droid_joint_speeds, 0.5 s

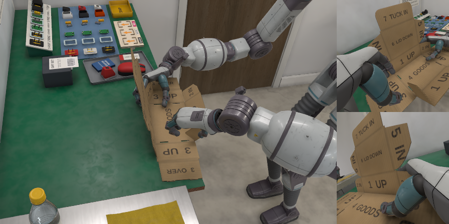R joints 28 21 -11 95 83 -38 -6, 709 -92 821, 14 86 -48, 95 2 31, 60, tips 32 20 153, 30 101 155, 6 100 155. L joints 59 57 -48 111 73 -51 19, 658 175 921, -12 -34 -93, -88 47 -6, 56, tips 22 -20 153, 30 -96 155, 6 -96 154. Torso joints 491. Base. Camera 980 914 1731, -23 -70 -68, -96 26 6

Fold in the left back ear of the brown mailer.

[0.00, 0.00, 0.00, 0.00, 0.01, 0.00, -0.01, 0.45, 0.000, 0.000, 0.000, 0.000, 0.000, 0.000, 0.000, 0.000, 0.000, -0.07, -0.19, 0.08, -0.48, 0.00, 0.23, 0.18, 0.53, 0.000, 0.000, 0.000, 0.000, 0.000, 0.000, 0.000, 0.000, 0.000, 0.000, 0.000, 0.000, 0.000]
